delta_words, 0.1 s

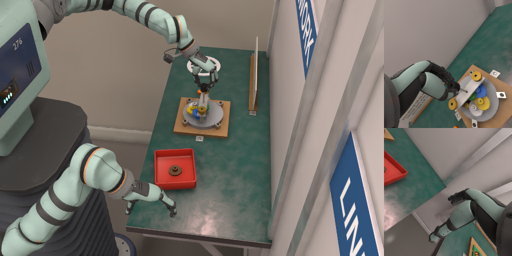R -90 765 513, 0 100 0, 100 0 3, 81, tips 13 -10 103, 18 89 104, 3 90 105. L 45 783 999, 0 100 0, -96 0 27, 17, tips 13 -23 104, 20 -53 105, 6 -52 105. Base. Camera 928, 0 70 72, 100 -1 0

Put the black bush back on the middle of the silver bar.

R right 0 tipaway 0t500500500i500500500m500500500 L down 4 close 14t501490498i499504499m500505498 B500500500
